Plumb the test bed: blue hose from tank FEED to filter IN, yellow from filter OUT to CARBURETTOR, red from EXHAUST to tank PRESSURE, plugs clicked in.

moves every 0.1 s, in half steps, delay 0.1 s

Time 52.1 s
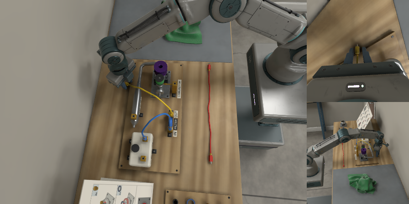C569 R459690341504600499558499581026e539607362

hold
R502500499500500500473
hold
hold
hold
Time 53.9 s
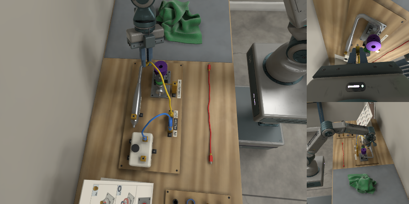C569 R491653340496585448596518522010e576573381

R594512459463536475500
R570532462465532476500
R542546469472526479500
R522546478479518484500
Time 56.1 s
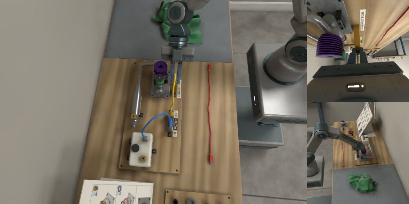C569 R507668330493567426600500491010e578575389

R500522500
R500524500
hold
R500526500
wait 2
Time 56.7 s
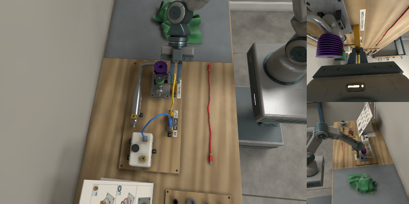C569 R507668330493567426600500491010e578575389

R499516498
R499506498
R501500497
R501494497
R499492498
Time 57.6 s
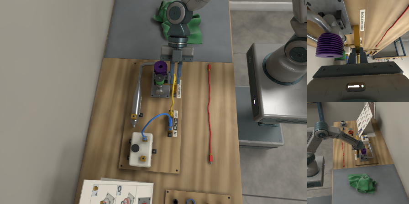C569 R507668330494569428600499491010e579574388

hold
hold
R500500500500500500516
hold
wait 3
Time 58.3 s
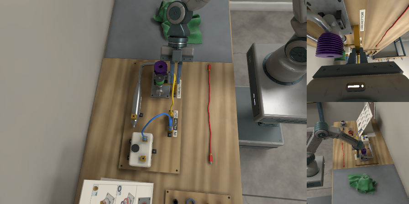C569 R507668330494569428600499491026e579574388

hold
R502496503
R502486511498500501500
R505476520503500501500
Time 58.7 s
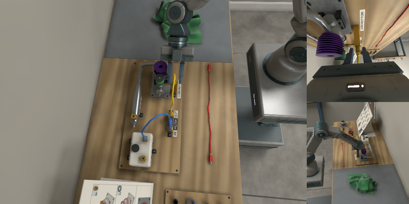C569 R507666331494569427600500491026e580573388

R511472535511500498500
R524480542526500497500
R538498543544500496500
R549516537556500493500
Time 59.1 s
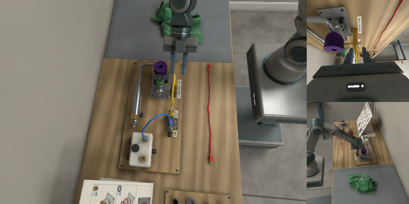C569 R514664340496584445600499491026e588567380

R555532531565502493500
R557540527571502491500
R561540525574500492500
R559538526572500493500
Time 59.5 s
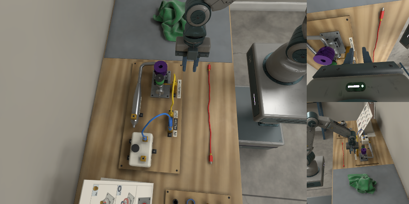C569 R526672346501600493599498489026e595562365

R559538526572500493500
R559538526572500493500
R558538524574500492500
R554536526570502494500
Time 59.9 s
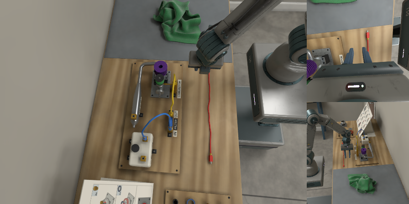C569 R538679351507590544599499488026e590563356

R547534526561500495500
R538530522548500495500
R525522516530500496500
R515514510516500500500
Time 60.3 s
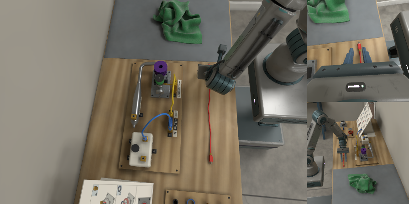C569 R544685355509573568599500488026e578569348

hold
hold
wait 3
R499502503
R500506504
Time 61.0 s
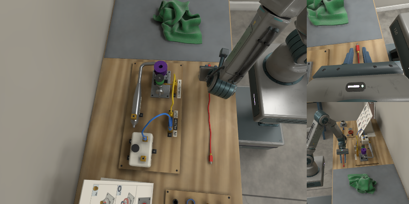C569 R545685356508571570599501488026e576570347

R500508507501498497500
R501508509
R501508509
R502508508
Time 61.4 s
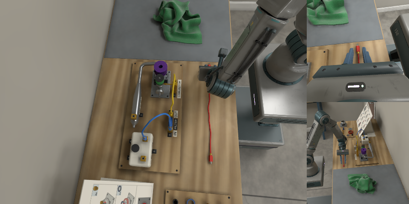C569 R545687358508571570599499489026e575571348

R501508509500498500500
R501508509
R500508507500498500500
R500508507
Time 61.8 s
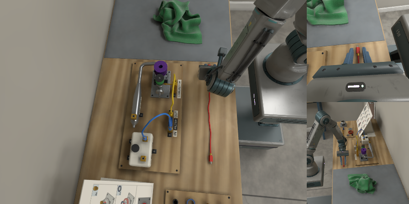C569 R546689359508571570599499490026e574571348

R500508507
R500510504
R501512502
R500512500
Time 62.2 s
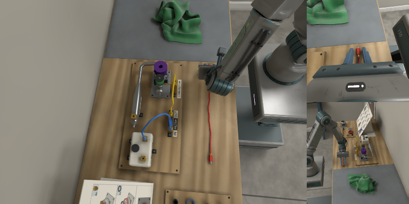C569 R545691360508571570599499490026e572572348

R500500500
hold
hold
hold
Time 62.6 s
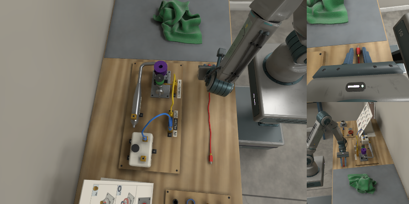C569 R545691360507571570599499490026e572572348

hold
hold
R500500500500500500473
hold
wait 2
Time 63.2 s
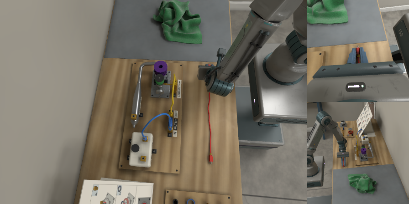C569 R545691360507571570599499490011e572572348

hold
R501492502
R499482503497498499500
R495462507493498500500
R491438512487498498500
R483416519477496497500
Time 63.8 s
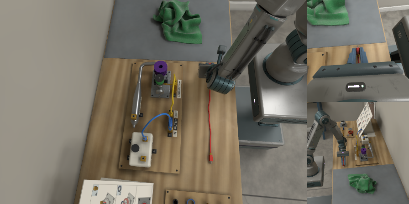C569 R545685361507573568600499491011e582567351

R475400524467494496500
R463394524461494497500
R455394522459492496500
R444396511457490497500
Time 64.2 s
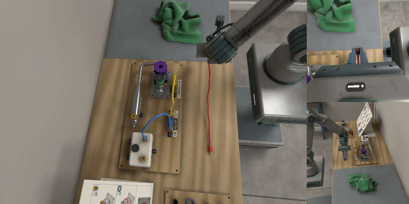C569 R539664366507588548600494495011e604559356

R437398502455490498500
R430404487453490499500
R426410471452490497500
R424420449452488500500
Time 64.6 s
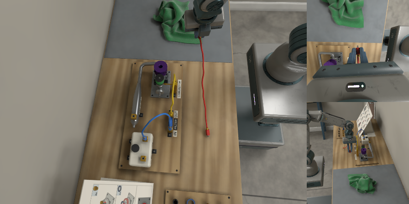C569 R523640364506599512600493506011e605559359

R422430429451488503500
R426446411454488504500
R429462398455490503500
R435482387457492502500
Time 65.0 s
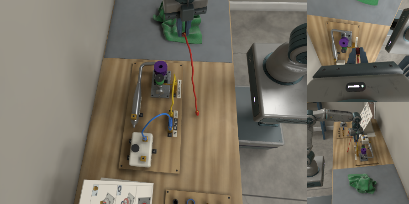C569 R509629350504598483599498515011e593562363

R439498383458492503500
R442516383463494503500
R444532387466496501500
R443548394467496498500
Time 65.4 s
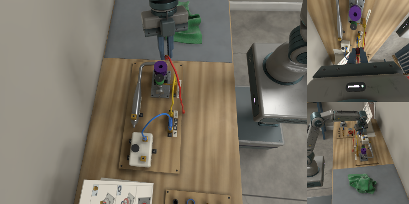C569 R496629326504590456598505519011e579568364

R441562405470498496500
R440578419474500494500
R439588434479500491500
R440592452482502489500
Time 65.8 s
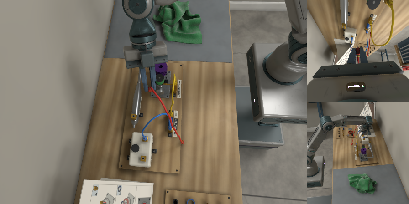C569 R481644306508578437598506520011e560581365

R443594466485502490500
R453584479491502492500
R463570489493502492500
R476548495
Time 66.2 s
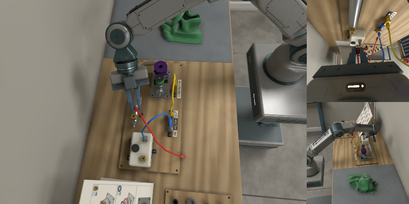C569 R472660301512572432598502518011e546596364

R488530500498502497500
R496514500
hold
hold
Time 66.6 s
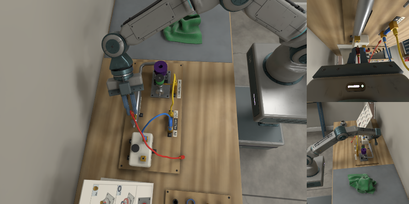C569 R469666301513571430598500517011e544600364

hold
hold
R500502500
R500506500
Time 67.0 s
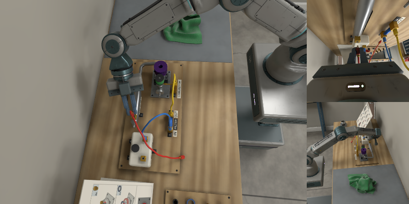C569 R469666301513571430598500517011e544600364

R500514500498500501500
R503520501
R501524502
R500524500
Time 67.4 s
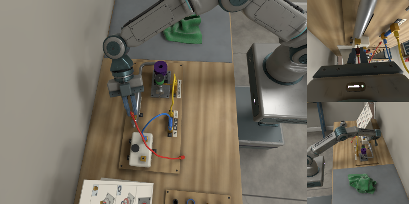C569 R469669301512570430598500517012e543601365

R500526500
R500530500
R500532500
R500534500
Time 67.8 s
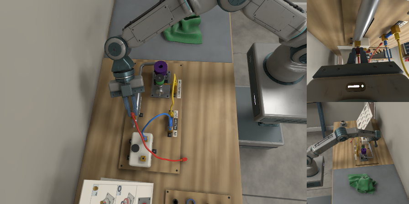C569 R469670301512569428598502517011e542602366

R500536500
R500538500
R499540498
hold
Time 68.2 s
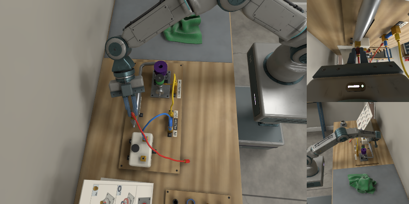C569 R469670301511568428598502517011e542602366

hold
hold
hold
hold
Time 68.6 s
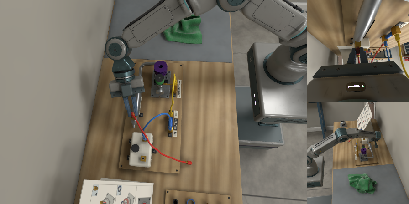C569 R469671301512568428598502517011e542603366

hold
R500536500
R500536500
R500538500
R500540500
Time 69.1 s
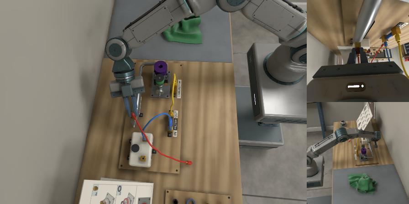C569 R469671301512568428598502517011e542603367

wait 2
R501530497
R501520497
R501512497
R501506497
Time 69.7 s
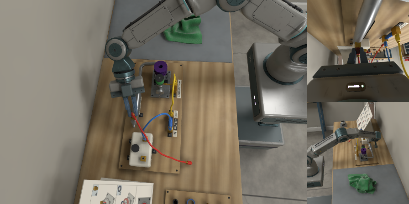C569 R469671301512569428598501517011e542602366

hold
hold
R501502497
R499500498
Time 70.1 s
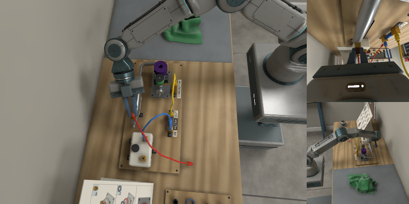C569 R469671301512570429598500517011e542602366

R499498498
R499496498
hold
hold
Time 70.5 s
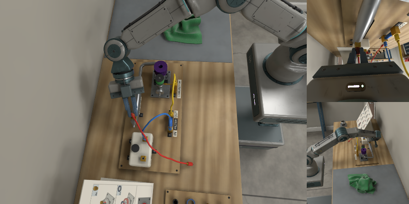C569 R469671301513570430598500518011e542602365

hold
R500500500500500500500
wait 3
R500500500500500500515
hold
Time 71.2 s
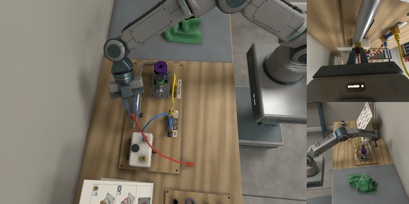C569 R469671301513570430598499518017e542602365

hold
hold
hold
R500494504
R499484510
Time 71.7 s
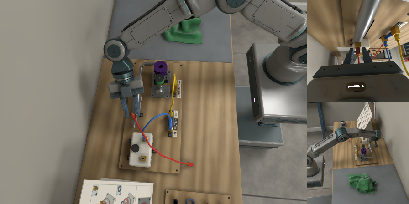C569 R469671301513570430598499518026e542602365

R496466516502502499500
R496448521504504495500
R496428514509510488500
R502410499516516479500
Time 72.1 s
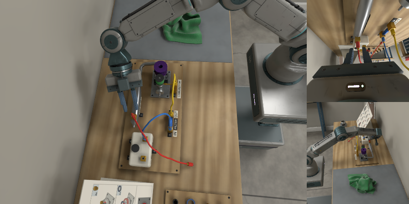C569 R468658304514573433599492512026e544599365

R508400474522522474500
R517400453524530470500
R529408437527536471500
R541418428528540472500
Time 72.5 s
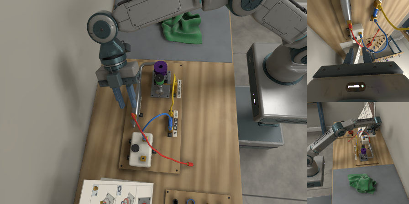C569 R472639296516580442596474490026e548594353

R555436420527544475500
R565460416528546477500
R573488419527548480500
R579516424528550481500
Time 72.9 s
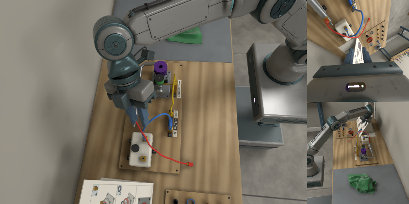C569 R485630279512589455581465453026e558584340

R580544435527548482500
R577568446525546483500
R572586456522544485500
R566598466518542487500
